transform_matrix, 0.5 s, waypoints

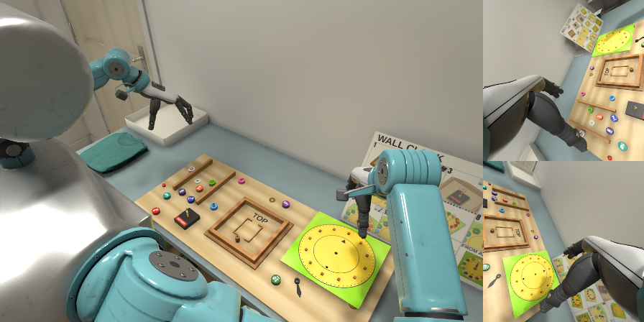R 480 -303 299, 0 0 -100, 82 57 0, 96, tips 15 -12 123, 21 106 124, 4 106 125. L 472 288 300, -1 0 -100, -82 57 1, 96, tips 15 12 123, 21 -106 124, 4 -106 125. Base. Camera -8 -421 801, 58 52 -62, 64 -77 -4
right matrix: -0.571 0.821 -0.001 0.480 0.821 0.571 -0.001 -0.303 0.000 -0.001 -1.000 0.299; gripper: 0.096; thumb: 0.015 -0.012 0.123; index: 0.021 0.106 0.124; middle: 0.004 0.106 0.125
left matrix: -0.574 -0.819 -0.007 0.472 -0.819 0.574 0.000 0.288 0.004 0.006 -1.000 0.300; gripper: 0.096; thumb: 0.015 0.012 0.123; index: 0.021 -0.106 0.124; middle: 0.004 -0.106 0.125
base: 0.000 0.000 0.000

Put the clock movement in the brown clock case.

right matrix: -0.571 0.821 -0.001 0.481 0.821 0.571 0.000 -0.302 0.001 0.000 -1.000 0.176
left matrix: -0.574 -0.819 -0.007 0.472 -0.819 0.574 0.001 0.288 0.004 0.006 -1.000 0.177
